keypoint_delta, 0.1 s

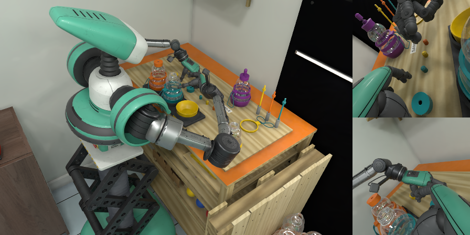R 57 818 1194, -85 34 40, 43 0 90, 96, tips 15 -13 123, 24 105 125, 7 106 125, -10 41 66, -21 39 59. L 96 924 1330, 0 100 0, -91 0 42, 96, tips 15 12 123, 24 -106 124, 6 -106 125, -10 -40 70, -21 -39 63. Base. Camera 1848, 1 66 75, 100 -2 0

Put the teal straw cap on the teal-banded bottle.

R500500500502500504498500496t500500500i500501500r500500499l500500500 L499505500t500497501i500507501m500504500r500499497l500500498 B500500500
